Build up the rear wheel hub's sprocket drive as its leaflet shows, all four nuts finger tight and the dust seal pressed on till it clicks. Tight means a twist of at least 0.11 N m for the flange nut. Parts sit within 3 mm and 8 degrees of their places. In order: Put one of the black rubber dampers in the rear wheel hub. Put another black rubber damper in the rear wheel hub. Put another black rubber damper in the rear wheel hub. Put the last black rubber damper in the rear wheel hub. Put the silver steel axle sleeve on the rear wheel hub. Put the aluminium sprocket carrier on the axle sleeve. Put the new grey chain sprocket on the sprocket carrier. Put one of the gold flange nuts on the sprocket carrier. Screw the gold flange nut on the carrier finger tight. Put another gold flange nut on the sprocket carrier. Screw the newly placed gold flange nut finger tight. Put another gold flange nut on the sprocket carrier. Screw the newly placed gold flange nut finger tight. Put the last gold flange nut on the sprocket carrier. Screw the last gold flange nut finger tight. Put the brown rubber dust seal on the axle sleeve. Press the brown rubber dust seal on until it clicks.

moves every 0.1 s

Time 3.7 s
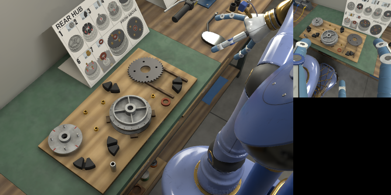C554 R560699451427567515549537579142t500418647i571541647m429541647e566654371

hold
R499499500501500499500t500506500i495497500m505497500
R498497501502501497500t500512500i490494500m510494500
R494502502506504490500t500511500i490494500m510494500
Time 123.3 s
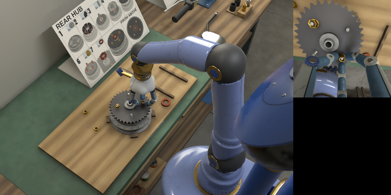C554 R496762437500600500578500562020t500482646i516509646m484508646e546657389

R500500500500442500500
R500500500500443500500m500501501
R500500500499443499500
R500500500499443499500
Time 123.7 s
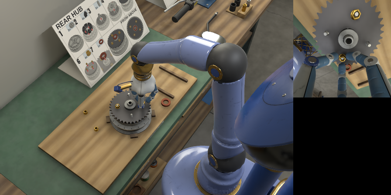C554 R496762437501600500502500600021t500482646i516509647m484509647e546657389

R500500500500444500500
R500499500500444500500
R500499500500443500500
R500500501499442500500e504501505
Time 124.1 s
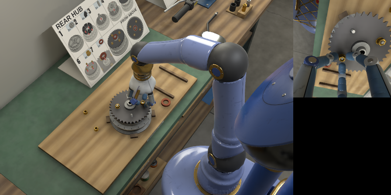C554 R496762437501600500425500566021t500482646i516509647m484509647e547657390

R500500500499443500500
R500500500500444500500
R500500500500443500500
R500500500500443500500
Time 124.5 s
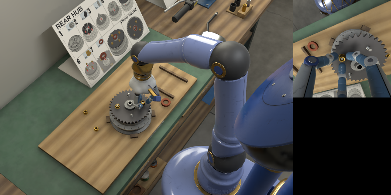C554 R496762437500600500401500485021t500482646i516509647m484509647e548657391

R500500500500444500500
R500500500500443500500
R500501500500443500500
R500501500500443500500
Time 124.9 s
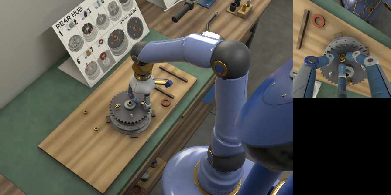C554 R496762437500600500448500414021t500482646i516509647m484509647e549657392

R500501500500443500500e504501506
R500502500500448500500
R501501500500468500500
R500500499500489500500
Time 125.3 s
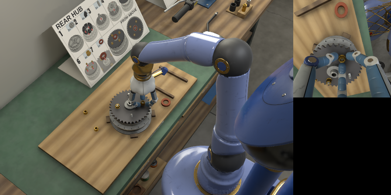C554 R496763437500600500506500400021t500482646i516509647m484509647e550658394

hold
R500500500500500500500
Rt500502500i498499500m503498499
R501500500500503500500t500504500i496498500m505497499
R501500500500509500500i496498500m505497500
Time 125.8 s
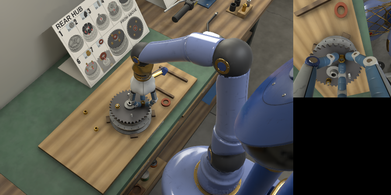C554 R496763437500600500504500400016t500484646i514508647m487508646e550658394

R500499500500528500500t500504500i496498500m504498500
R500499500500547500500t500504500i496498500m499500500
R501500501500555500500t500499500i496497500
R501500500500557500500t500502499i497498498m504497498
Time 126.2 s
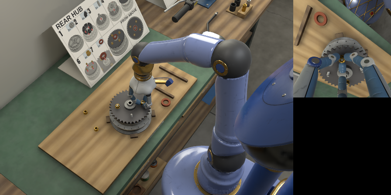C554 R496763437500600500447500415013t500486647i512507647m487509647e549657393

R500500500500557500500t500505497i493496495m510493495
R499500501500557500500t500510496i488494493m515491493
R500500501500557500500t500509496i487495493m514490492
R501500500500557500500m511491493
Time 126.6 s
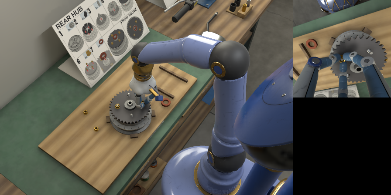C554 R496763437500600500400500497009t500488646i512504646m491509646e548657392

R501500500500556500500m510490493
R501500500500556500500m510489493
R501500500500557500500i486496493
R501500500500557500500
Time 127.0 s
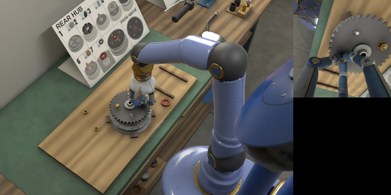C554 R496763437500600500433500574009t500488646i512504646m491509646e547657390

R501499500500557500500
R500499500500557500500i487497493m509489493
R500500500500557500500
R501500500500557500500
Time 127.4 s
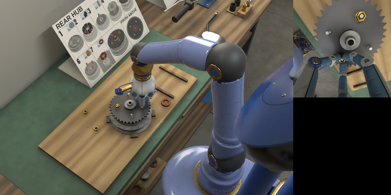C554 R496763438501600500514500599009t500487646i512504646m491508646e546657390

R501500500500557500500
R501500500500557500500
R501499500500557500500
R500499500501556500500
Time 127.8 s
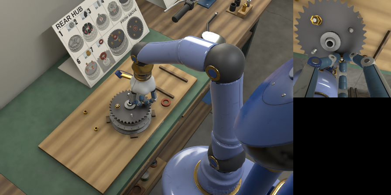C554 R496763438501600499585500553009t500487646i512504646m490508646e545657389

R500500500501556500500
R500500500500557500500
R500499500500557500500t501509496m509489494
R500499500500553500500
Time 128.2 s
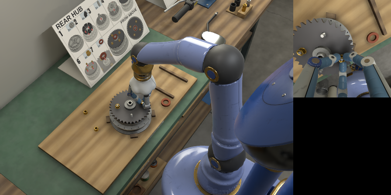C554 R496763438500600500595499470009t500487646i511504646m490508646e544657388

R500500500500533500500
hold
Rt501507496i489498495m508490494
R500499500500500500500t501506497i491499497m506491496
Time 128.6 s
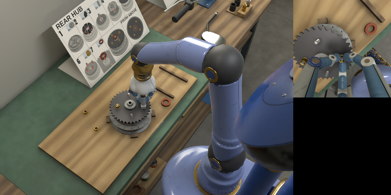C554 R496763438500600499588499453009t500487646i511505646m489508647e544657388

Rt501504498i493499498m505493497
R500499500501498500500t500502499i498499499m502498499
R500499500501493500500t500499500i500499499m500501500
R500498500500474500500t500499500i501500499
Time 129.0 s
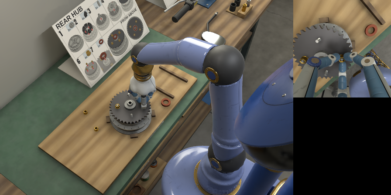C554 R496763438500600500592500462012t500486646i512505646m488508647e544657388

R500498500499453500500t500498500i501501499m499501499e504500504
R500498500500444500500i502501499m499501499
R500499500500443500500t500498499i502500499m498502499
R500500499500443500500
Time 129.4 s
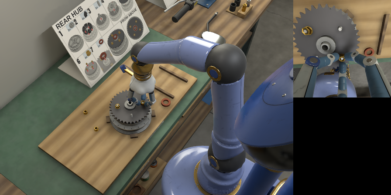C554 R496762437501600500590500543017t500483646i514506645m486509646e545657389

R500500500500443500500t500499500i501501501m498501500
R500500500500443500500t500499501i501502501m498500500
R501500500500443500500
R500500500500443500500
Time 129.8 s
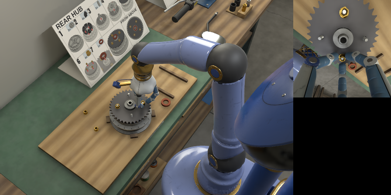C554 R496762437500600500524500597020t500482647i515508646m484510646e546657389

R500500500499443499500i500501500
R500500500499443499500
R500500501500443500500
R500499500500443500500
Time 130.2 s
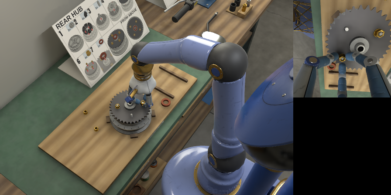C554 R496762438501600500450500587020t500482647i515509646m484510646e546657390

R500499500500443500500
R500500500500443500500
R500500500499442500500
R500500500499443500500e504501506
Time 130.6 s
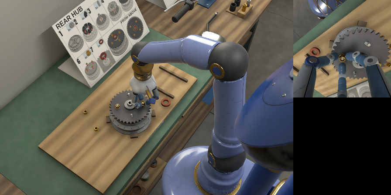C554 R496762437500600499400500506020t500482647i515509646m484510646e547657391

R500500500500443500500
R501500500500443500500
R500500500500443500500
R500501500500443500500
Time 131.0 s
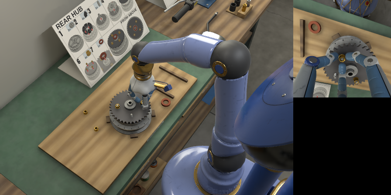C554 R496762438500600500431500427020t500482647i515509646m484510646e549657392

R500501500500442500500
R500501500500443500500
R500501500500447500500
R500501500500467500500
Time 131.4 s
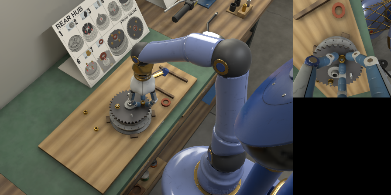C554 R496763437501600499505499400020t500482647i515509646m484510646e550658394

R500500500500489500500
hold
hold
R500500500500507500500t500503500i499499500m502498500
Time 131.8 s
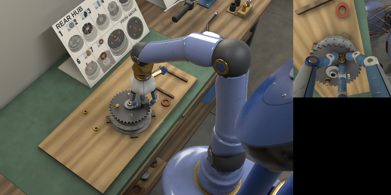C554 R496763437501600499508499400020t500482647i515509646m484510646e550658394

R500500500500517500500t500505500i497498500m504497500
R500500500501534500500t500505500
R500500500501549500500t500505500i497498501m504498500
R501500500500555500500t500501500i496498501m504497500
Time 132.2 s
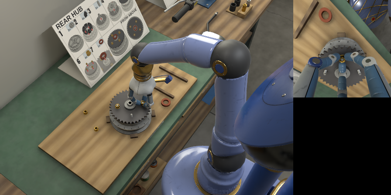C554 R496763438500600500452500412013t500486647i513507647m488508647e549657393

R501500500500556500500t500502499i499500500m501499499
R500500500500556500500t500505497i495498496m506496496
R500500500500556500500t500509495i490495493m510493493
R500500500500557500500t500511495i488493493m512491493
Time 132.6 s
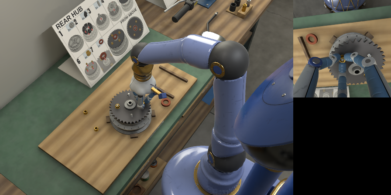C554 R496763438501600500405501469011t500488646i512507646m489508646e548657392

R500499500500557500500
R500499500500556500500t500509496m511492494
R500499500500556500500
R500499500500556501500i488494493
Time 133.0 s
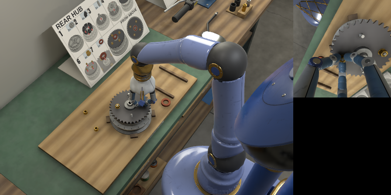C554 R496763437501600500421501561010t500488646i512506646m489507646e546657391

R500499500501556501500
R500499500500556500500
R500500501500556500500
R501500501500557500500
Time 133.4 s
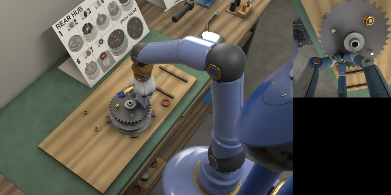C554 R496763437501600500495500600009t500488646i511506646m489507646e546657390

R501499500500556500500
R500499500500556500500
R500499500501557500500
R501499500501556500500e501499500
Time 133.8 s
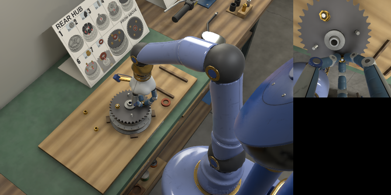C554 R496763438501600500565500576009t500488647i512506646m489507646e545657389

R501499500500556500500
R501500500500556500500
R501500500500556500500
R501499500500557500500
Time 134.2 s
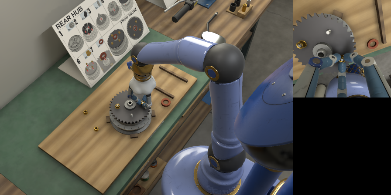C554 R496763438500600500600500500009t500488647i511506646m489506646e544657389

R501499500500553500500
R501499500501532500500
R500499500501511499500
hold
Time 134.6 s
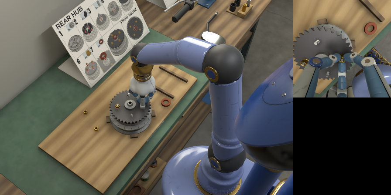C554 R496763438501600500587499451009t500488647i511506646m489506646e544657388

R501499500500500500500
Rt500510495i490494494m512494493
Rt500508496i492495495m509496495
R500499500500498500500t500503499i497498499m503499499
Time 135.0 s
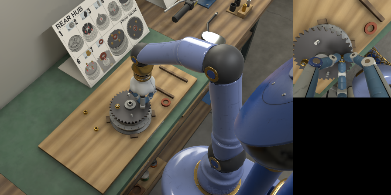C554 R496763438501600500587500451010t500487647i511506646m488506646e544657388

R500498500500492500500t500499500i500501500m499500500
R501497500500473500500t500498500i501501500m499500500
R501498500500454500500t500498500i502501500m499501500
R500499500500445500500t500498500i503501500m498501500
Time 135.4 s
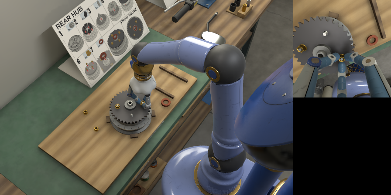C554 R496762438500600500600500499014t500485647i513507646m486507647e545657388

R500499500499443499500t500497500i503501500m497502500
R500500500499442499500t500498499m498502499
R500500500500442500500i500500499
R500500500500443501500t500499500i500501500m500501500
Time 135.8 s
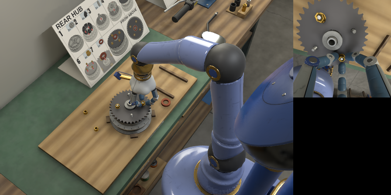C554 R496762438501600500565499576019t500482646i514508646m484509646e545657389

R500500500500443500500
R500500500500443500500i501501501
R500499500499443500500
R500499500499442500500
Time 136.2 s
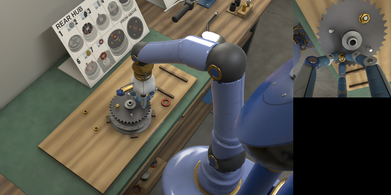C554 R496762438500600500494500600020t500482647i515509646m484509647e546657389

R500500500500442500500
R500500500500443500500i501500500e504501504
R500500500500443499500
R500500500500443500500
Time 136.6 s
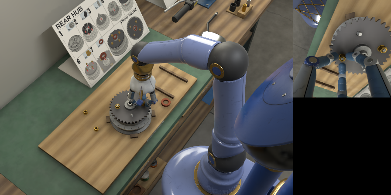C554 R496762438501600500419501559020t500482647i516509646m484509647e547657391

R500500500500443500500
R501500500500443500500
R500500500500443500500
R500500500500443499500
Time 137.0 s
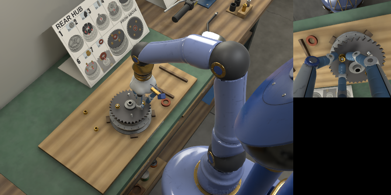C554 R496762438500600500406500465021t500482647i516509646m484509647e548657391

R500500500500443499500
R500500500500443500500
R500501500500442500500
R500502500500442500500
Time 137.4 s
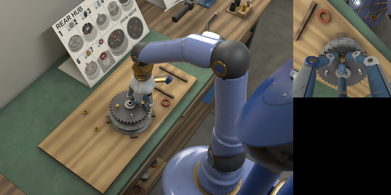C554 R496763438500600500457500410021t500482647i516509646m484509647e549657392

R500501500499447500500e504501507
R500500500500468500500
R500500500500489500500
hold
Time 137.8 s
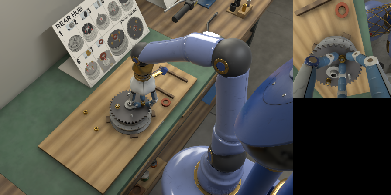C554 R496763437501600500508499400020t500482647i516509646m485509646e550658394

R500500500
Rt500504500i498499500m502499500
R500500500500497500500t500506500i496498500m504497500
R500500499500499500500t500506500
R501500499501521500500t500506500i496498500m504497500
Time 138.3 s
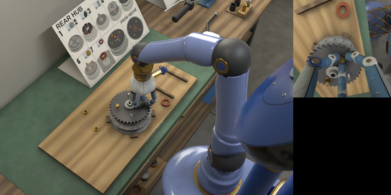C554 R496763437500600500509499400013t500486647i513507647m487507647e550658394

R501500500501545500500t500501499i496498500m505498500
R500500500500556500500i496498500m500500499
R500500500500558500500t500505498i498499499m503498498
R501500500500558500500t500509497i494497496m507495496
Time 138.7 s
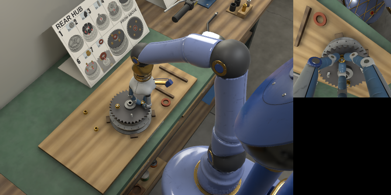C554 R496763437501600500437501423012t500486647i512506647m488508647e548657392

R500500500500558500500t500512495i489494493m512492493
R500500500500558500500t500513494i488493492m514491492
R500500500500559500500t500512494m513491492
R500500500500558500500i488493493
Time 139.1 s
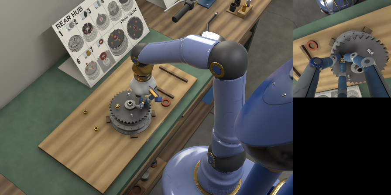C554 R496763437501600500400501501009t500488647i511507646m489507647e547657391

R500500500500558500500
R500499500500558501500
R500499500501558501500
R500500500501559500500
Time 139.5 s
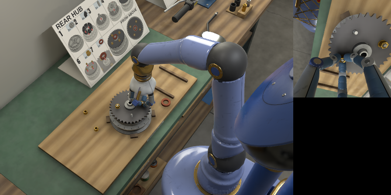C554 R496763437500600500429500571009t500488647i511507646m489507647e546657390

R500500501500558500500
R500499501500557500500
R500500500500558500500
R500500500500559500500
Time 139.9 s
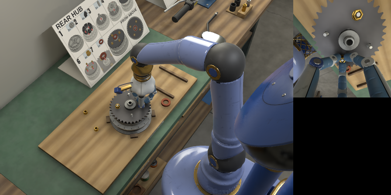C554 R496763437501600500521500598009t500488647i511507646m489507646e545657390

R501499500500559500500
R501500500501558500500
R501500500501557500500
R501499500500558500500t500511495m512490493
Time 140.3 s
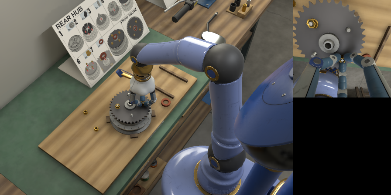C554 R496763438501600500590499545009t500488647i511506646m489507646e544657389

R501500500500559500500
R501500500501558500500
R500499499501554500500
R500500500500534500500
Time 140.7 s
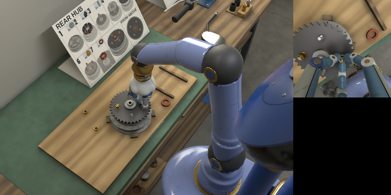C554 R496763438501600500595500469009t500488647i511506646m489507647e543657388

R500500500
Rt500510495i489495494m510492494
R500500499500500500500t500508496i491496495m508493495
hold
Rt500507497i493497496m506495496
R500499500500498500500t500502499i497499499m502498499
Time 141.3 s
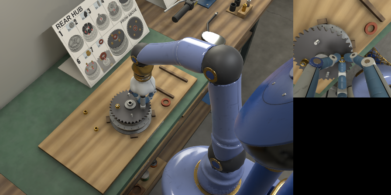C554 R496763438500600500587500451009t500488647i511506646m489506647e543657388

R501498500500493500500t500499500i501500500m499500500
R501498500500474500500t500499500i501500500m499501500
R500498500500455500500t500499500i502501500m499501500e505500503
R500498500500447500500t500498500i502501500m498502500
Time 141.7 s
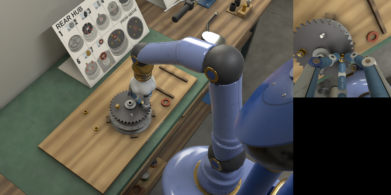C554 R496763437500600500599500487014t500485648i513508647m487507647e544657388

R500499500500445500500t500495499i504502499m496502499
R500500499500445500500t500495499i503502500
R500500500500445500500t500497499i502501500m498501500
R500500500500445500500t500500499
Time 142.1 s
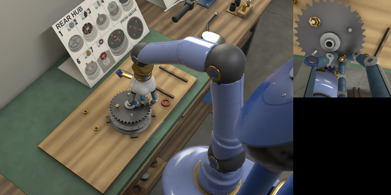C554 R496763437500600500582500557021t500481647i516509646m484509646e545657389

R500500500500446499500
R500500500500445499500t500501500
R501500501499445500500
R500500500499445500500
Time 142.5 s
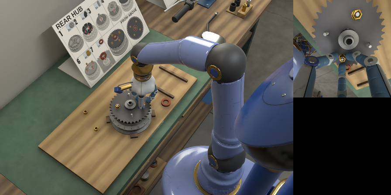C554 R496763437501600500501500600021t500481647i516509646m484509647e546657390

R500499500500445500500
R500499500500445500500
R500500500500446500500
R500500500500445500500
